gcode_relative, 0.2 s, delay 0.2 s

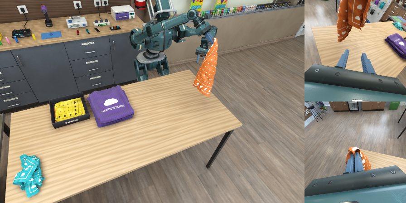R 627 68 553, 73 38 -58, 47 -88 1, 3. L 466 178 267, 65 -55 -52, -61 -79 8, 38. Base. Camera 1435 -766 1102, -61 33 -72, 42 90 6

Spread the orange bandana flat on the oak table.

T1 G91 G1 X0.0 Y0.0 Z0.0 A0.0 B0.0 C0.0 S0.0
T2 G91 G1 X13.8 Y-7.7 Z6.7 A-2.3 B-4.2 C-3.2 S38.1
